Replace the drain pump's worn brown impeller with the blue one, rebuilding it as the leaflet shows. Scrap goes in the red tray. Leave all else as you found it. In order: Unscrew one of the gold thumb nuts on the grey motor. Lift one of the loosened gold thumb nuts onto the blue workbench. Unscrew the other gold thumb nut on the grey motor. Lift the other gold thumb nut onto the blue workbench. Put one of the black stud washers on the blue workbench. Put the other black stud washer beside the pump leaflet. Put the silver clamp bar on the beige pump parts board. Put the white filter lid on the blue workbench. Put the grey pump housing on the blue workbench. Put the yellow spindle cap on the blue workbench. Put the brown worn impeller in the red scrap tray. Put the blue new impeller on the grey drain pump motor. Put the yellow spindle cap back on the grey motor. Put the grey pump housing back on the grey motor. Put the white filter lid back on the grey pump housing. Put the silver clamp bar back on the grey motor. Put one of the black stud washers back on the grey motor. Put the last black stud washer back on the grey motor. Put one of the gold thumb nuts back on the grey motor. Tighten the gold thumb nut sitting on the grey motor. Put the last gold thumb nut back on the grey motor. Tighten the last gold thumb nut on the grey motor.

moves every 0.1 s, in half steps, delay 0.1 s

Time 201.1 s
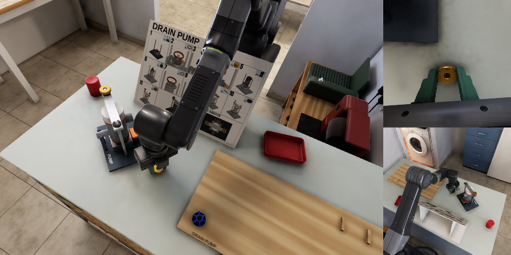C553 R488658329500600499584500553043e534543387

hold
hold
hold
R499478502
R499456502500502500500
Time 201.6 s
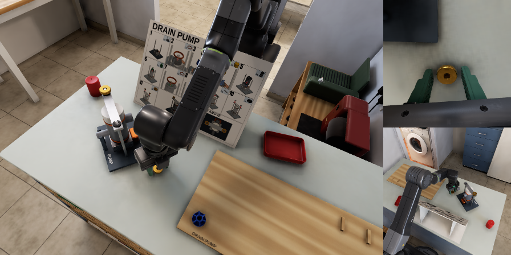C553 R488657329500600500584500554042e534542388

R499436504500518500500
R498424506500538500500
R489408512500552500500
R482398519500560500500
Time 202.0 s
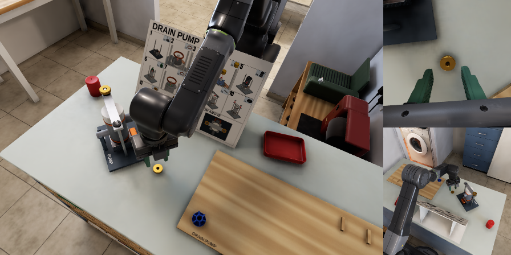C553 R487640330500600500595500531042e536534393

R472398530500564500500
R465402537500564500500
R455410544501564498500
R448416551501562498500
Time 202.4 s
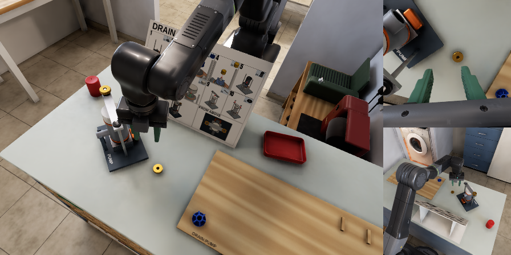C553 R480621336500600499599500489042e535526401

R440428558500562500500
R434436564500564500500
R429448568500564500500
R427460571502562501500
